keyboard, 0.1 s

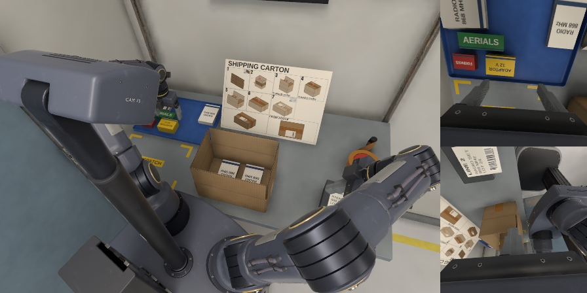R 224 681 355, -51 82 26, -45 0 -89, 0. L -307 848 831, 0 100 0, 95 0 -32, 94. Base. Camera 1832, -8 79 60, 99 10 0

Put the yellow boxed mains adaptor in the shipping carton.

L> a9 f9 w9
